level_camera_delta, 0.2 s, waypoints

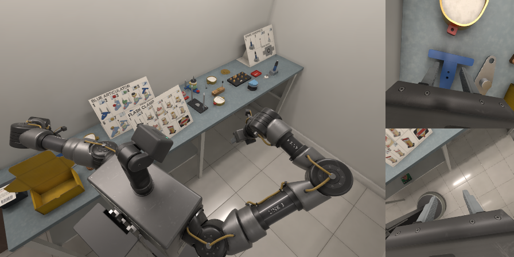R 223 748 575, -14 91 39, 94 0 33, 62. L -821 1064 741, 17 98 13, 61 0 -79, 50. Base. Camera 1102, 0 76 65, 100 0 0

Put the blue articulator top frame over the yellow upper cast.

R500500500 L500514500500500500500 B500500500
